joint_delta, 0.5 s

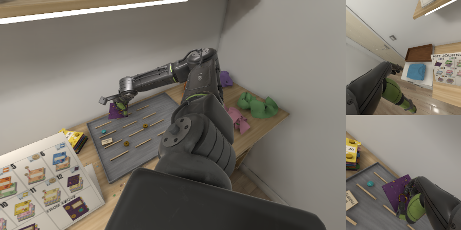R joints 49 89 -71 98 52 -43 64, 434 -549 88, 2 3 -100, 84 -54 0, 14, tips 17 27 107, 18 66 108, 6 45 63, -11 42 56, -22 42 51. L joints 126 43 -82 87 89 -98 43, 497 221 524, 0 0 -100, -100 0 0, 96, tips 15 12 123, 21 -106 124, 4 -106 125, -13 -107 122, -28 -104 102. Torso joints 448. Base. Head -75 45. Camera 43 -81 620, 18 -69 -70, -97 -26 0

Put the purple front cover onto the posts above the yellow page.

R542409533411680539111486t500505498i500495498m500500500r500500500l500500500 B500500500
